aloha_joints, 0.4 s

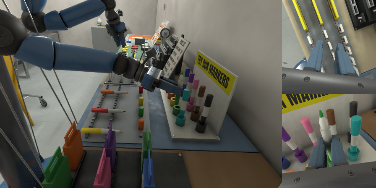R joints -36 6 70 -79 -49 -86, 592 -48 110, 93 -24 -29, -25 -97 0, 15. L joints 20 -18 130 -16 -92 -144, 347 380 173, 22 38 -90, 87 -50 0, 27. Torso joints 802. Base. Camera 453 -544 346, 2 88 -47, 100 0 5
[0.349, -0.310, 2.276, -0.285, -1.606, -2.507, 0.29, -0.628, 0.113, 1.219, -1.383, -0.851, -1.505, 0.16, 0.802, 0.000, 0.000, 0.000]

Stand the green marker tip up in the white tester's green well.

[0.350, -0.310, 2.275, -0.285, -1.606, -2.507, 0.29, -0.625, 0.134, 1.176, -1.411, -0.854, -1.467, 0.00, 0.802, 0.000, 0.000, 0.000]
